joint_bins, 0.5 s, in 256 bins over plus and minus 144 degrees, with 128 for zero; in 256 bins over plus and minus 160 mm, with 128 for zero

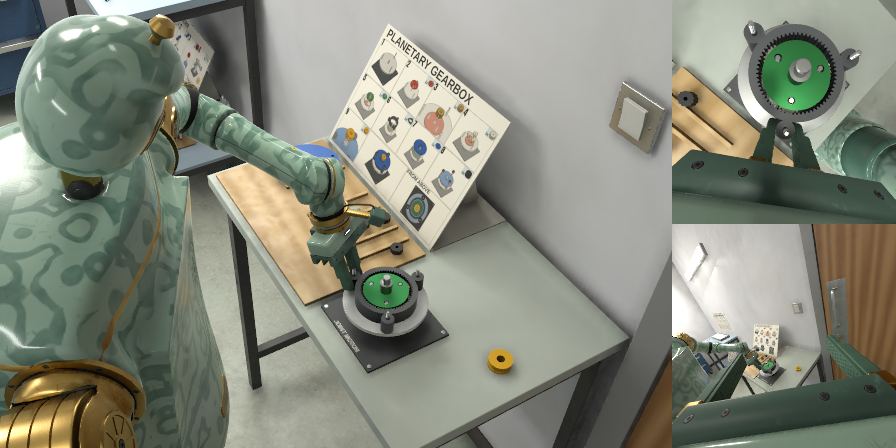R joints 21 60 22 107 -73 87 -64, 414 -332 1318, 39 92 -7, 92 -39 -6, 110. L joints -1 63 -21 123 73 -78 -154, 351 315 878, 27 -18 -95, -58 -82 0, 22. Torso joints 396. Base. Camera 256 -589 1867, 5 73 -69, 100 -7 0

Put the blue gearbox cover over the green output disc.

128 128 128 128 128 128 128 255 128 128 128 129 129 127 129 85 128 128 128 128
